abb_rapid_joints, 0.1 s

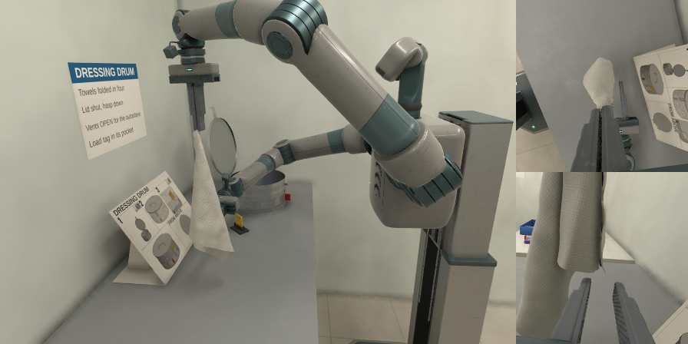R joints 72 34 -92 93 -12 17 -97, 675 64 189, 22 96 -16, 98 -22 0, 30. L joints 140 11 -128 66 -37 93 119, 637 94 521, 0 0 -100, 98 -18 0, 2. Torso joints 707. Base. Camera 346 956 667, 14 -94 -31, -99 -14 -4
T_ROB_R: MoveAbsJ [71.9,34.2,-91.6,92.6,-12.0,17.0,-96.8], vmax, fine, tool0;
T_ROB_R: g_MoveTo 30.3;
T_ROB_L: MoveAbsJ [140.2,10.6,-127.7,65.5,-36.6,92.8,119.0], vmax, fine, tool0;
T_ROB_L: g_MoveTo 1.6;
Set_torso [707.5];
Set_base [0.0,0.0,0.0];

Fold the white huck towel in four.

T_ROB_R: MoveAbsJ [72.5,32.9,-92.4,91.5,-12.4,17.2,-96.3], vmax, fine, tool0;
T_ROB_L: MoveAbsJ [140.3,10.6,-127.7,65.6,-36.5,92.8,119.1], vmax, fine, tool0;
T_ROB_L: g_MoveTo 0.0;
Set_base [0.1,0.0,0.0];
